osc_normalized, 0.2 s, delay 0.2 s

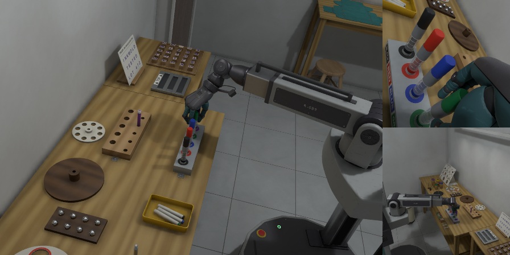R 612 -188 109, 1 2 -100, 81 59 2, 29, tips 15 25 121, 24 69 123, 6 70 123, -8 29 68, -17 31 60. Camera 711 992 1021, -6 -78 -62, -99 -3 13

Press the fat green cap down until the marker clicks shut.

[-0.004, 0.000, 0.013, 0.000, 0.000, 0.000, 0.28, 0.000, 0.000, 0.000, 0.000, 0.000, 0.000, 0.000, 0.000, 0.000, 0.004, -0.003, 0.007, -0.001, 0.003, 0.027]
